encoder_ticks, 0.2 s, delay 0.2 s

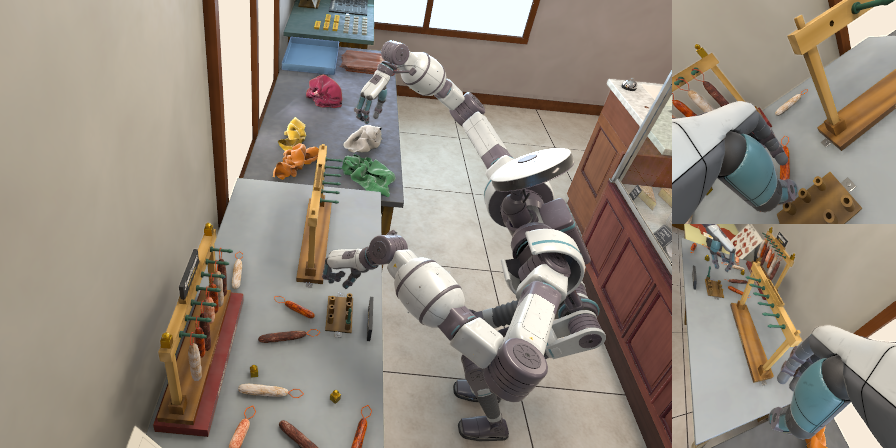R joints -23 107 95 92 115 -90 -19, 658 -455 344, 0 0 -100, 70 72 0, 37, tips 22 29 153, 30 87 155, 6 86 154. L joints 146 69 -95 118 78 -62 45, 726 264 146, 7 -11 -99, -98 20 -9, 12, tips 21 -35 153, 23 -81 155, 9 -54 93. Torso joints 273. Base. Camera 758 1468 1332, 0 -78 -62, -100 -6 8
1789,3262,3134,3095,3361,1028,1833,37,22,29,153,30,87,155,6,86,154,3710,2832,961,3396,2940,1339,2557,12,21,-35,153,23,-81,155,9,-54,93,273,0,0,2048

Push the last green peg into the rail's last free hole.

1787,3262,3133,3095,3361,1030,1832,37,22,29,153,30,87,155,6,86,154,3730,2894,953,3396,3024,1295,2371,12,21,-35,153,23,-81,155,9,-54,93,275,0,0,2048
